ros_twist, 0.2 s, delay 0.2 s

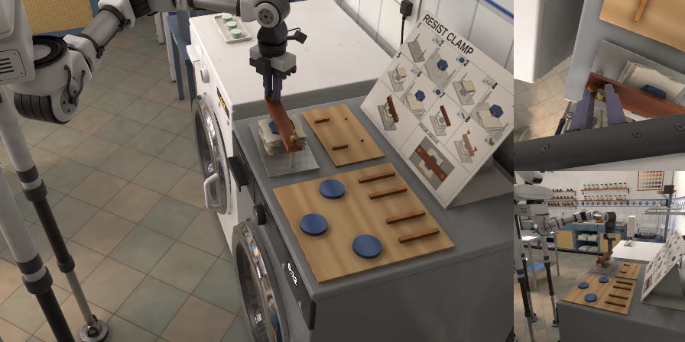R 756 31 104, 0 0 -100, 49 -87 0, 17. Base. Camera 352 -1051 848, 24 72 -65, 94 -33 -2

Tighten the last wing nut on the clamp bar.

twist: {linear: {x: 0.000, y: 0.000, z: 0.000}, angular: {x: 0.00, y: 0.00, z: 0.00}}
gripper: {position: 0.038}
cmd_vel: {linear: {x: 0.000, y: 0.000}, angular: {z: 0.00}}
